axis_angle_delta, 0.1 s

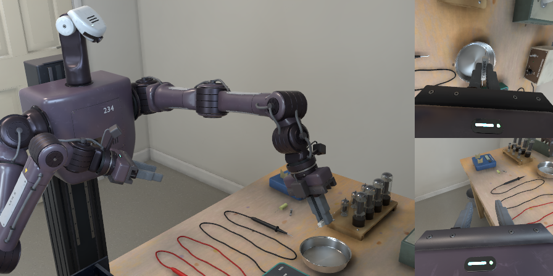R 363 10 160, 32 84 -44, 94 -35 0, 44. L 769 188 108, 43 9 -90, 90 -6 43, 9. Camera 1240 -654 708, -66 65 -38, 71 70 -3

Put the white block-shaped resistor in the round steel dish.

right position: 0.0 -0.2 0.0; rotation: 1.00 0.06 0.07 0.1
left position: 1.1 -1.2 -0.9; rotation: 0.95 0.32 0.00 0.6; gripper: 0.0
